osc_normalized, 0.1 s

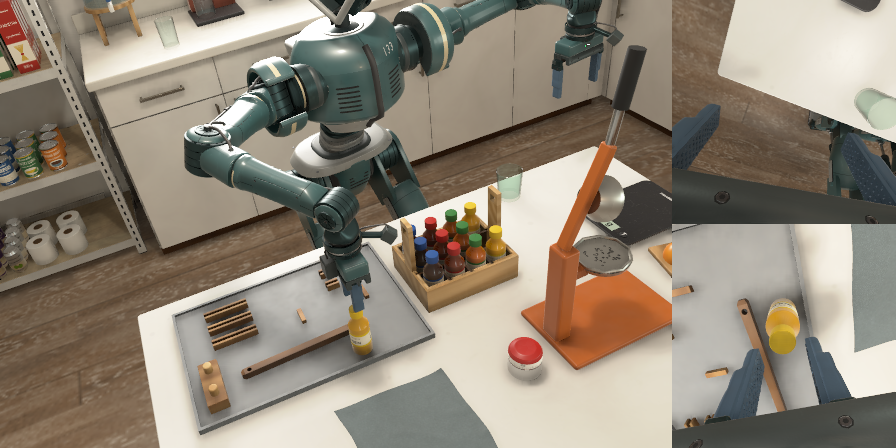R 533 -329 907, 0 0 -100, 99 -16 0, 39. L 345 443 999, 0 0 -100, 0 -100 0, 110. Base. Camera 1293 -668 1720, -73 32 -61, 50 85 -15

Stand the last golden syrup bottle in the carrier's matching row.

[-0.006, -0.002, -0.050, 0.000, 0.000, 0.000, 0.29, 0.000, 0.000, 0.000, 0.000, 0.000, 0.000, -1.00, 0.000, 0.000, 0.000]
